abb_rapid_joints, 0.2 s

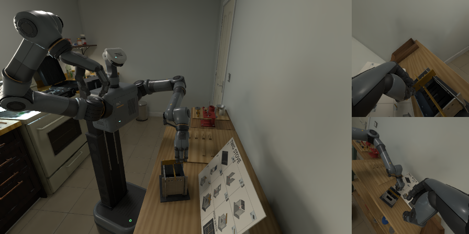R joints 75 129 -27 101 147 -96 -13, 338 -387 542, 1 4 -100, 80 60 3, 28, tips 16 24 123, 26 69 124, 6 69 125, -15 69 121. L joints 100 33 -91 94 88 -35 21, 565 -174 179, 4 -6 -100, -40 91 -7, 0, tips 17 -40 123, 24 -53 125, 6 -52 124, -13 -50 121. Torso joints 668. Camera 815 -789 710, -37 83 -42, 91 41 2
T_ROB_R: MoveAbsJ [75.4,129.0,-27.5,100.8,146.6,-96.3,-12.9], vmax, fine, tool0;
T_ROB_R: g_MoveTo 28.3;
T_ROB_R: Set_thumb [16.3,24.2,123.1];
T_ROB_R: Set_index [25.5,69.1,124.5];
T_ROB_R: Set_middle [5.6,68.8,124.9];
T_ROB_R: Set_ring [-14.6,69.3,120.8];
T_ROB_L: MoveAbsJ [99.7,32.8,-90.5,93.9,88.0,-35.1,20.8], vmax, fine, tool0;
T_ROB_L: g_MoveTo 0.0;
T_ROB_L: Set_thumb [17.0,-40.1,123.4];
T_ROB_L: Set_index [24.0,-52.9,125.2];
T_ROB_L: Set_middle [5.6,-51.9,124.4];
T_ROB_L: Set_ring [-12.8,-50.0,121.0];
Set_torso [668.0];

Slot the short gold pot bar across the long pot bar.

T_ROB_R: MoveAbsJ [75.4,128.9,-27.4,100.8,146.6,-96.3,-12.8], vmax, fine, tool0;
T_ROB_R: g_MoveTo 28.1;
T_ROB_R: Set_thumb [17.1,23.8,122.9];
T_ROB_R: Set_index [25.4,68.6,124.3];
T_ROB_R: Set_middle [5.6,68.6,124.5];
T_ROB_R: Set_ring [-15.0,69.3,120.8];
T_ROB_L: MoveAbsJ [98.4,32.7,-90.5,94.0,87.7,-34.0,22.2], vmax, fine, tool0;
T_ROB_L: Set_thumb [21.5,-71.0,108.2];
T_ROB_L: Set_index [21.9,-33.3,115.9];
T_ROB_L: Set_middle [5.6,-45.0,121.1];
T_ROB_L: Set_ring [-12.9,-44.5,118.3];
